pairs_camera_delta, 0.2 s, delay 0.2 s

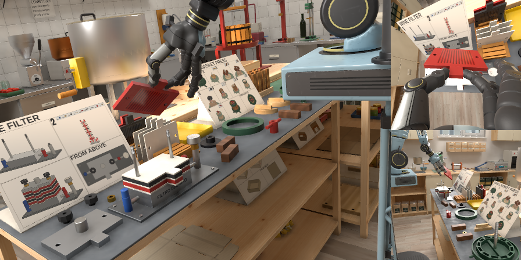R -91 -136 966, -51 75 43, 70 7 71, 25, tips 0 -25 175, 30 95 176, 0 24 177, -30 94 176. Base. Camera 472, -13 -94 -30

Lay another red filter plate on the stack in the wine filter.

position x=+9 y=+34 z=-39 rotation rx=+15.5 ry=-2.8 rz=+2.5 grip=-15 thumb thumb_x=+0 thumb_y=+21 thumb_z=-8 index index_x=+0 index_y=+0 index_z=+0 middle middle_x=+0 middle_y=-32 middle_z=-14 | base forward=+0 left=+0 turn_left=+0.0
